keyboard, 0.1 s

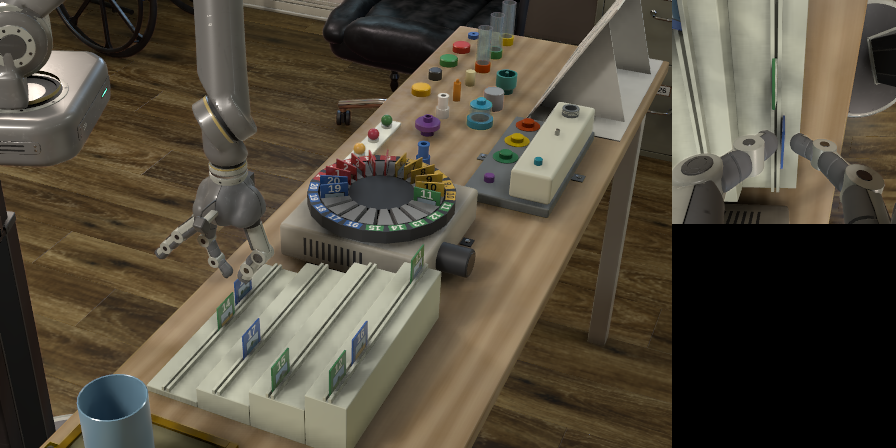R -170 1017 1457, 0 100 0, -89 0 46, 12, tips 0 -18 176, 30 125 157, 0 16 178, -30 125 157. Base. Camera 1104, 0 54 84, 100 0 0

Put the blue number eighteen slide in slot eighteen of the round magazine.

> d1 f5
